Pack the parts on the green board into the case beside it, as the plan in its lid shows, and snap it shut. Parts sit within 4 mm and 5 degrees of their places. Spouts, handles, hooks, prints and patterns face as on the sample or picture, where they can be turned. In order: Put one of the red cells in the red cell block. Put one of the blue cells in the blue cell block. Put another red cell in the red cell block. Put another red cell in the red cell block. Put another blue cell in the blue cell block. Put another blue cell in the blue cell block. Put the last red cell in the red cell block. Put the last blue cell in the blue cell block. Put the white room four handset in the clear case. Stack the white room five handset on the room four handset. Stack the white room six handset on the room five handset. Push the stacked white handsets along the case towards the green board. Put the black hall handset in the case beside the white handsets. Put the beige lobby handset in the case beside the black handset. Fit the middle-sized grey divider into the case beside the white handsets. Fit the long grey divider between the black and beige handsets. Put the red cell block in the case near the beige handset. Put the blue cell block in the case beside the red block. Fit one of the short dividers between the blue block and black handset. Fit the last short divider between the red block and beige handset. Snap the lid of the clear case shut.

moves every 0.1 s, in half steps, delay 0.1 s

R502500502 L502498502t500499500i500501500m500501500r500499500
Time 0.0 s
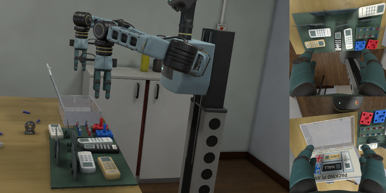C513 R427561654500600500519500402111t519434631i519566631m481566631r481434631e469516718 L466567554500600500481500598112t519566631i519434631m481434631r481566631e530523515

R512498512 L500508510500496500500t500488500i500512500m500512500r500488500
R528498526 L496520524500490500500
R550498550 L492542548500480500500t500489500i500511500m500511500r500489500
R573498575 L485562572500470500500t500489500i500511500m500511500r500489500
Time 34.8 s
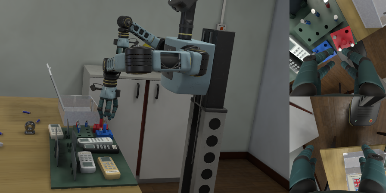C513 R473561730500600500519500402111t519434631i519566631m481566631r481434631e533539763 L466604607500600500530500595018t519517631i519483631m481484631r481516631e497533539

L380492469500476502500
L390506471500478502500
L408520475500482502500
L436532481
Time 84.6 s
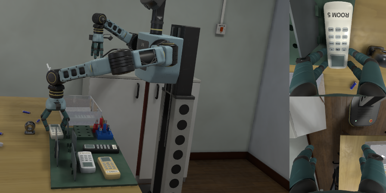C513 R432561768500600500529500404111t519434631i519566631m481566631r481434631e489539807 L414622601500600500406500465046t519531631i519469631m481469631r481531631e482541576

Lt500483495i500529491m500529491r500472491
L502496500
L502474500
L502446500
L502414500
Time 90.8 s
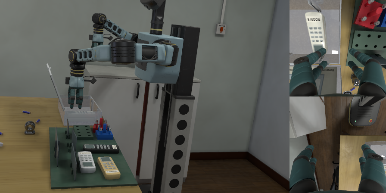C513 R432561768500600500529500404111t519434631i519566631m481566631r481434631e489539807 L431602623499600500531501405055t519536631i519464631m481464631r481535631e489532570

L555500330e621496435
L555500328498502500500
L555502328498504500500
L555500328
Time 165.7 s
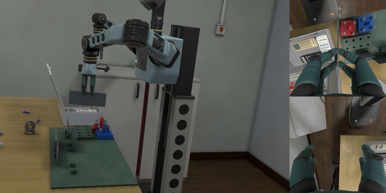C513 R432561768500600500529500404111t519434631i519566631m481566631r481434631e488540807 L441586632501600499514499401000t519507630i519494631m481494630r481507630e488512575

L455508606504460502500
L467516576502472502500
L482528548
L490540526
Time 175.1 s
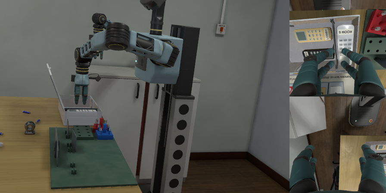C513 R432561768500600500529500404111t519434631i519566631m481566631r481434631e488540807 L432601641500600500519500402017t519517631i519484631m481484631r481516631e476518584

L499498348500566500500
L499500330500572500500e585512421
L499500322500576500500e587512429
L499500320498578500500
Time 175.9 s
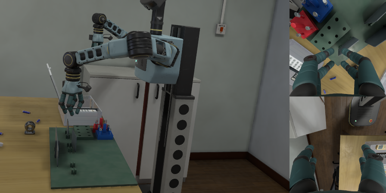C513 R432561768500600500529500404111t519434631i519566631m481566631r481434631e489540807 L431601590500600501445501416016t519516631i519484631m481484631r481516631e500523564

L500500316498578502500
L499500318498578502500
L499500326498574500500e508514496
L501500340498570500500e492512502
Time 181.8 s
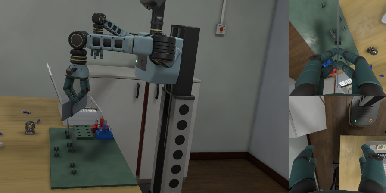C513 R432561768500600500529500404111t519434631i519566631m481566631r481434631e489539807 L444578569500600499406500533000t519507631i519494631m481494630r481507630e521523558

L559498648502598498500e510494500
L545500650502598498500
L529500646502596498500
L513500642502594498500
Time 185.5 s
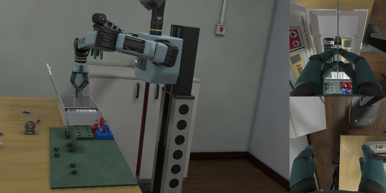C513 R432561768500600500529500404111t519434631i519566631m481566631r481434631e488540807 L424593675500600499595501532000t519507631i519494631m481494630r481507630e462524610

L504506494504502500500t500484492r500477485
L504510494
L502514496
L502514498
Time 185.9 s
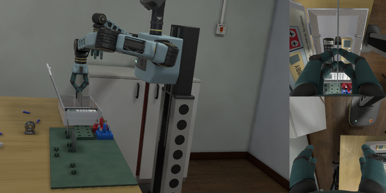C513 R432561768500600500529500404111t519434631i519566631m481566631r481434631e488540807 L424595675500600501595500531000t519507631i519494631m481494630r481507630e462525609

L502516498
L502514500
L502516498
L502516498
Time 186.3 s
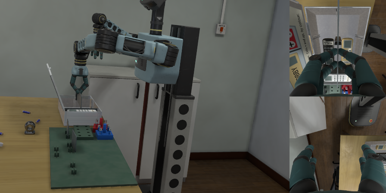C513 R432561768500600500529500404111t519434631i519566631m481566631r481434631e488540807 L424597675500600501595500531000t518507631i519494631m481494630r481507630e462526609

L502518500
L502518500
L504516500
L504516498
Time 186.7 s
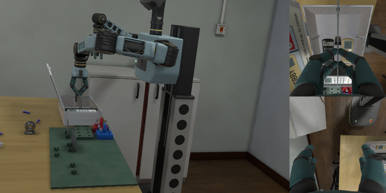C513 R432561768500600500529500404111t519434631i519566631m481566631r481434631e488540807 L424600675500600501595500531000t518507631i519494631m481494630r481507630e462527609

L504518498
L502518498
L502520500
L502518498
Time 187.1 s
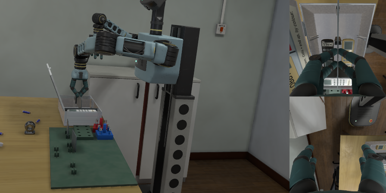C513 R432561768500600500529500404111t519434631i519566631m481566631r481434631e488540807 L424602675500600501595500531000t519507631i519494631m481494630r481507630e462528610

L502518498
L502518498
L504518500
L504520500
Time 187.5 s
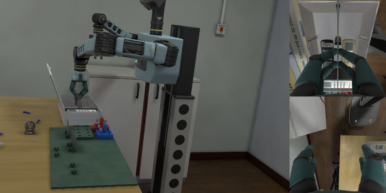C513 R432561768500600500529500404111t519434631i519566631m481566631r481434631e488540807 L424604675500600501595500531000t519507631i519494631m481494630r481507630e462529610

L504520500
L502520500
L502518500
L502518498
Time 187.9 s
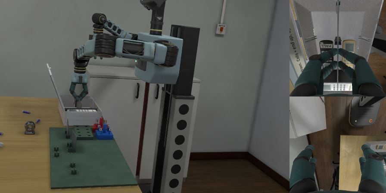C513 R432561768500600500529500404111t519434631i519566631m481566631r481434631e488540807 L424607675500600501595500531000t519507631i519494631m481494630r481507630e461531610

L504518498
L504518498
L502518500
L502520498
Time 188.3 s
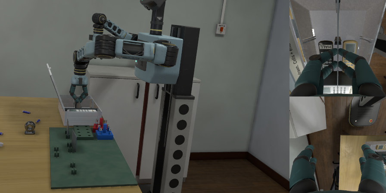C513 R432561768500600500529500404111t519434631i519566631m481566631r481434631e488540807 L424609675500600501595500531000t519507631i519494631m481494630r481507630e461532611

L502520498
L504520498
hold
L502506498
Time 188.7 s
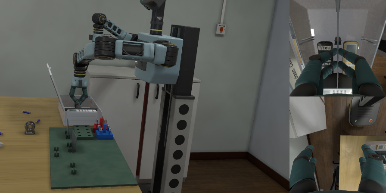C513 R432561768500600500529500404111t519434631i519566631m481566631r481434631e488540807 L424612675500600501595500531000t519507631i519494631m481494630r481507630e461533611

L502500498
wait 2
Lt500490495i500517491m500516492r500484492
Lt500498499i500504498m500504498r500496498
Lt500502500i500498500m500498500r500502500
Lt500503500i500496500m500496500r500503500
Lt500506500i500492500m500494500r500506500
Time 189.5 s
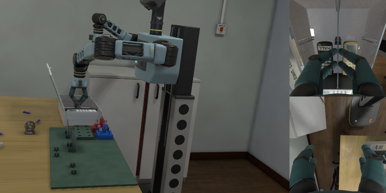C513 R432561768500600500529500404111t519434631i519566631m481566631r481434631e488540807 L424612675500600501595500531002t519509631i519491631m481491631r481509630e461533611

Lt500510500i500489499m500490500r500511500
Lt500508500i500492499m500492500r500507500
Lt500504500i500496500r500504501
L502492500
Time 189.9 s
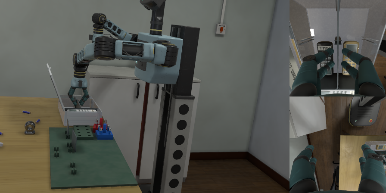C513 R432561768500600500529500404111t519434631i519566631m481566631r481434631e488540807 L424612675500600501595500531020t519518631i519482631m481483631r481517630e461533611

L502472500
L504452496
L510444488500498500500
L518450478500494500500
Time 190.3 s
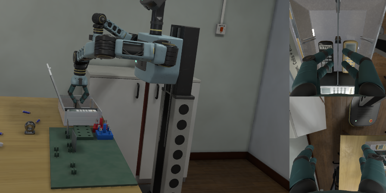C513 R432561768500600500529500404111t519434631i519566631m481566631r481434631e488540807 L425607674500600501595500531020t519518631i519482631m481482631r481518631e462531610

L524466470500482500500e512470466
L534480454500468500500
L551490430500450500500
L569496405500436498500
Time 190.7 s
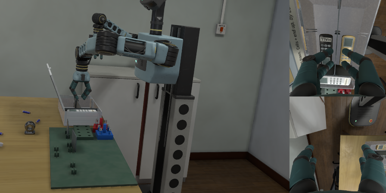C513 R432561768500600500529500404111t519434631i519566631m481566631r481434631e488540807 L429603669499600501590500543020t519518631i519482631m481482631r481518631e464526603

L585498381500424498500
L597500365500416498500
L603500359500412498500e597478373
L605500357498410498500e613482375
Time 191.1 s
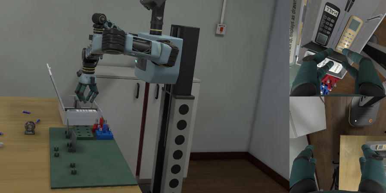C513 R432561768500600500529500404111t519434631i519566631m481566631r481434631e488540807 L442602650498600501565500576020t519518631i519482631m481482631r481518631e475523584

L607500357498408496500e629490381
L605500361498410496500e641498393
L597500369500416496500
L585500387500426496500
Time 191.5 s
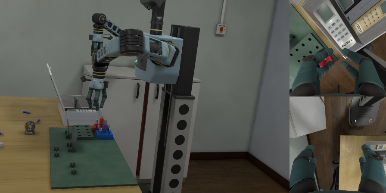C513 R432561768500600500529500404111t519434631i519566631m481566631r481434631e489540807 L457602629499600501524499597020t519518631i519482631m481482631r481518631e496522567

L565500417500440498500
L546506440498454498500
L532516460498470498500
L522522470
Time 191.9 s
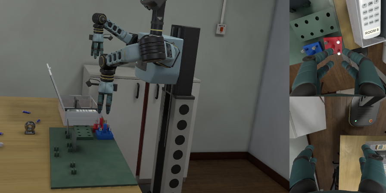C513 R432561768500600500529500404111t519434631i519566631m481566631r481434631e488540807 L465603617499600501497499600020t519518631i519482631m481482631r481518631e511525560

L516518480
hold
hold
hold
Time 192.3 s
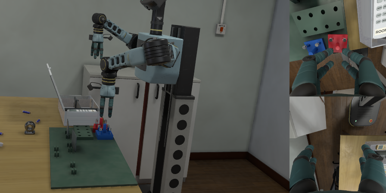C513 R432561768500600500529500404111t519434631i519566631m481566631r481434631e488540807 L467605615500600501494499600020t519518631i519482631m481482631r481518631e514527559

hold
L500516500498500500500
L500530502
L500540502e480518504
L500540500e486522502
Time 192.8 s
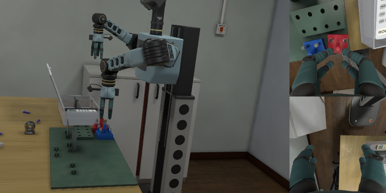C513 R432561768500600500529500404111t519434631i519566631m481566631r481434631e488540807 L467609615500600500494500600020t519518631i519482631m481482631r481518631e512528559

L502528500500500500500e494522500
L502516500e496512500
hold
hold
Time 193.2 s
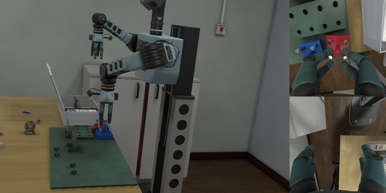C513 R432561768500600500529500404111t519434631i519566631m481566631r481434631e488540807 L467612615500600500494500600020t519518631i519482631m481482631r481518631e511530559

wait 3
Lt500496500i500505500m500504501r500495500
hold
Lt500496500i500505500m500504500r500494500
Lt500495500i500505500m500505500r500494500
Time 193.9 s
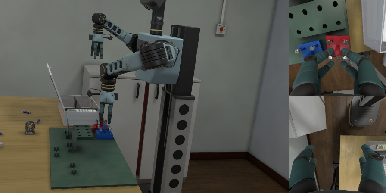C513 R432561768500600500529500404111t519434631i519566631m481566631r481434631e488540807 L467612615500600500494500600013t519515631i519485631m481485631r481514631e511530559

Li500505500m500505500r500494500
Lt500501500i500500499m500505500r500494500
Li500500499m500505500r500494500
Lm500505500
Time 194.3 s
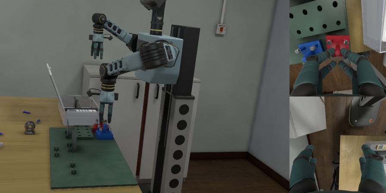C513 R432561768500600500529500404111t519434631i519566631m481566631r481434631e488540807 L467612615500600500494500600012t519514631i519486632m481490631r481507631e511530559

Lt500499500i500501500r500499500
Lt500494498i500508497m500507497r500493496
Lt500490496i500515494m500513493r500486492
Lt500488495i500519492m500517491r500482490
L502486500m500516491
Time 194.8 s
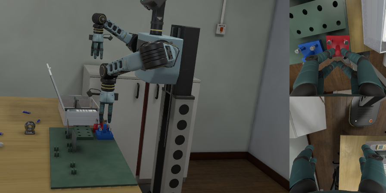C513 R432561768500600500529500404111t519434631i519566631m481566631r481434631e488540807 L467612615500600500494500600009t519513630i519488631m481493631r481505631e511530559

L502464502
L496432512
L488404530
L476394550500502500500
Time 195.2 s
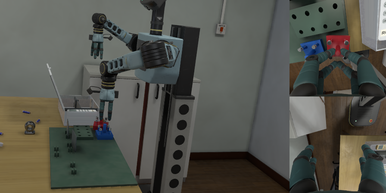C513 R432561768500600500529500404111t519434631i519566631m481566631r481434631e488540807 L466607616500600500494500600008t519512630i519488631m481494631r481504631e512528560

L469404570500508500500
L463426582500524500500e412446545
L459448590500548500500e404454551
L453464604500570500500
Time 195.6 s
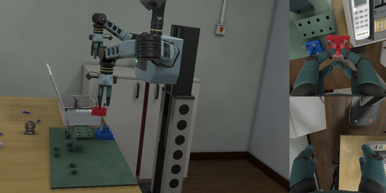C513 R432561768500600500529500404111t519434631i519566631m481566631r481434631e488540807 L461593626500600499500501600008t519512630i519488631m481494631r481504631e500520565

L445476622500582500500
L437486639500586500500
L431492651502584500500
L429496659502582500500e383504635
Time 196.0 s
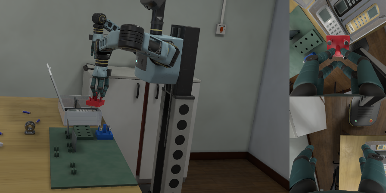C513 R432561768500600500529500404111t519434631i519566631m481566631r481434631e488539807 L453589644500600498539502592008t519512630i519488631m481494631r481504631e481517579

L427498663502580500500e397510645
L429498661502580502500e413516649
L429500659504578502500e429522651
L437500643504572502500
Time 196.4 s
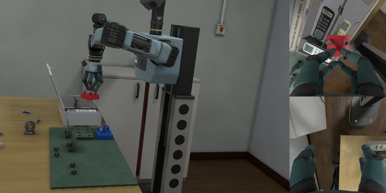C513 R432561768500600500529500404111t519434631i519566631m481566631r481434631e488540807 L441589668501600498574501568008t519512630i519488631m481494631r481504631e466519602

L447502618504564502500
L459504590502552502500
L467508568502540502500
L476518552502528504500
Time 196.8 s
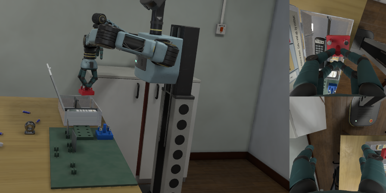C513 R432561768500600500529500404111t519434631i519566631m481566631r481434631e488539807 L433589686501600498592500540008t519512630i519488631m481494631r481504631e461522618

L482534540
L488538526
L492528516
hold
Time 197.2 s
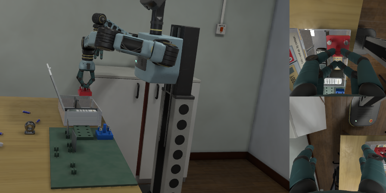C513 R432561768500600500529500404111t519434631i519566631m481566631r481434631e488539807 L430594693500600499595501532008t519512630i519488631m481494631r481504631e460526624

L500504500
hold
hold
hold
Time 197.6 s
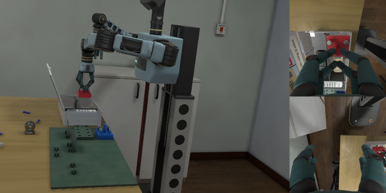C513 R432561768500600500529500404111t519434631i519566631m481566631r481434631e488539807 L429595693499600499595501532008t519512630i519488631m481494631r481504631e460526624

L502508500
L502518500500498500500
L504536500
L504550500
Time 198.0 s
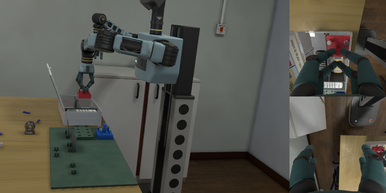C513 R432561768500600500529500404111t519434631i519566631m481566631r481434631e488539807 L429597693499600499595501532008t519512630i519488631m481494631r481504631e460527625

L504562500
L502566498
L502562500
L502554498
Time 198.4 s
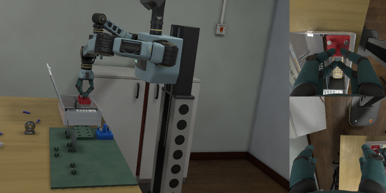C513 R432561768500600500529500404111t519434631i519566631m481566631r481434631e488539807 L429607693500600499595501532008t519512630i519488631m481494631r481504631e460532626

L502542498
L502530498500500502500
L504518498
hold
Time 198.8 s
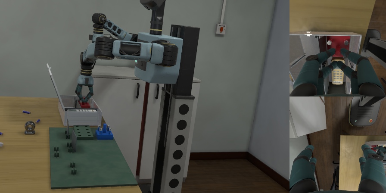C513 R432561768500600500529500404111t519434631i519566631m481566631r481434631e488539807 L429613693499600499595501532008t519512630i519488631m481494631r481504631e460535627

hold
L502500500
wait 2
L502500498t500492497i500514494m500512494r500487494
Lt500497499i500505498m500504498r500496498
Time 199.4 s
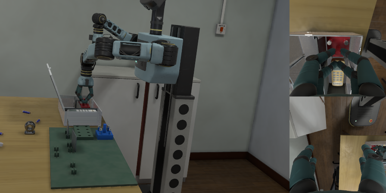C513 R432561768500600500529500404111t519434631i519566631m481566631r481434631e488539807 L429613693499600499595501532009t519513631i519487631m481493631r481505631e460535627

Lt500501500i500499500m500499500r500501500
L502494498t500503500i500497500m500497500r500503500
L502474498t500505500i500496500m500496500r500505500
L504452498
L508440488t500501500i500499500m500494500r500509500
L514440474500498500500t500499500i500499500m500494500
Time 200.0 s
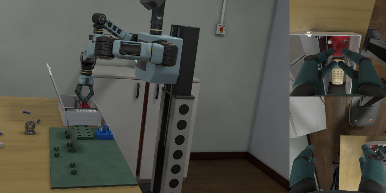C513 R432561768500600500529500404111t519434631i519566631m481566631r481434631e488539807 L429610693499600499595502532018t519518631i519484631m481489631r481510631e460533626

L518456460500488500500
L524472448500474500500
L537486424500460500500
L549494394500448500500
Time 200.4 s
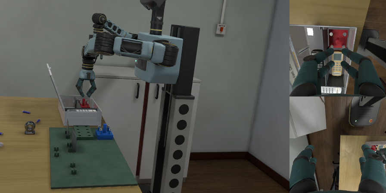C513 R432561768500600500529500404111t519434631i519566631m481566631r481434631e488539807 L432603688498600499592502539017t519517631i519483631m481484631r481516631e460528618

L561498366500438500500
L569498349502430498500e551468360
L575500339500426498500
L577500335500424498500
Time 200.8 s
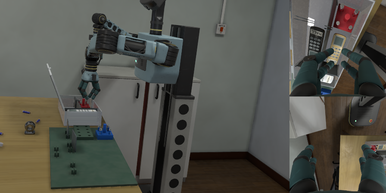C513 R432561768500600500529500404111t519434631i519566631m481566631r481434631e488540807 L440603668498600500575502566017t519517631i519483631m481483631r481516631e467523597

L579500335500424498500
L579500333500424498500
L579500333500424498500
L579500333500424498500e657506381
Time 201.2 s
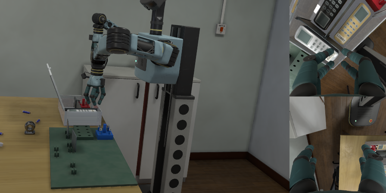C513 R432561768500600500529500404111t519434631i519566631m481566631r481434631e489540807 L451603643498600500544501590017t519517631i519483631m481483631r481516631e484522575

L579500335500426498500
L579500337500426496500
L575500345500428496500
L569502357500432496500
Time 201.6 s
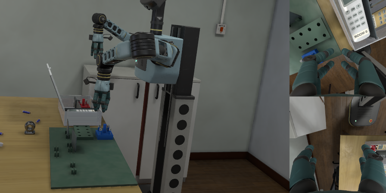C513 R432561768500600500529500404111t519434631i519566631m481566631r481434631e489539807 L462602618499600500507500600017t519517631i519483631m481483631r481516631e512525560

L557502384500442498500
L543504414498454498500
L530514440498470498500
L522522456
